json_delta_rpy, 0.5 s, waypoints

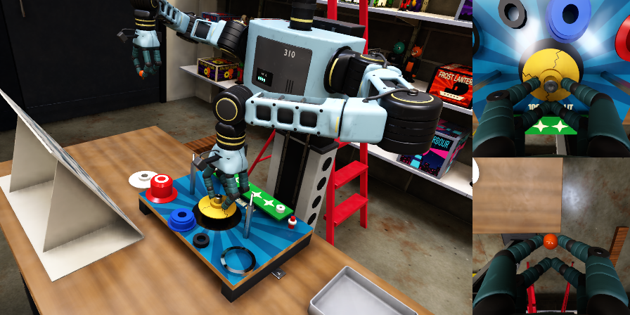R 307 -394 221, 0 0 -100, 0 -100 0, 16, tips 19 -17 131, 19 15 130, -19 6 128, -19 -6 128. L 423 146 91, 0 0 -100, 1 -100 0, 27, tips 19 21 130, 19 -23 131, -19 -5 126, -19 5 126. Base. Camera 850 576 534, -63 -60 -49, -73 68 10

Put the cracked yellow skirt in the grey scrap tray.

{"right": {"position": {"x": -0.4, "y": 0.1, "z": 0.1}, "grip": 0.00, "thumb": {"thumb_x": -0.1, "thumb_y": 9.8, "thumb_z": -3.6}, "index": {"index_x": -5.0, "index_y": -15.0, "index_z": -6.0}, "middle": {"middle_x": 0.0, "middle_y": -6.8, "middle_z": -3.4}, "ring": {"ring_x": 0.0, "ring_y": 6.8, "ring_z": -3.3}}, "left": {"position": {"x": 0.3, "y": 1.0, "z": 36.9}, "rotation": {"roll": 0.0, "pitch": 0.0, "yaw": 0.1}, "grip": 0.11, "thumb": {"thumb_x": 0.0, "thumb_y": -19.6, "thumb_z": -7.0}, "index": {"index_x": 0.0, "index_y": 30.5, "index_z": -13.0}, "middle": {"middle_x": 0.0, "middle_y": 14.7, "middle_z": -7.3}, "ring": {"ring_x": 0.0, "ring_y": -14.3, "ring_z": -7.7}}, "base": {"forward": -0.1, "left": 0.2, "turn_left": 0.0}}
